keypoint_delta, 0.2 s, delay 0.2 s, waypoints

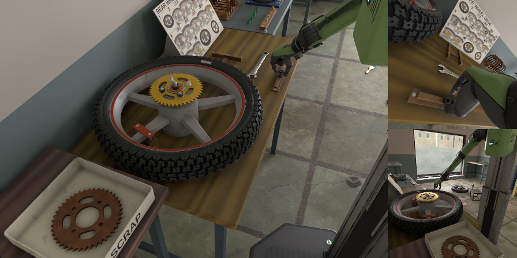R 306 739 1068, 8 99 8, -72 0 70, 15, tips 15 25 125, 16 68 125, 6 44 74, -10 40 66. Base. Camera 777, -4 70 71, 100 6 0

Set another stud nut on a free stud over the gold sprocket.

R497511497501499506507499500t500500500i500500500r500500500 B500500500
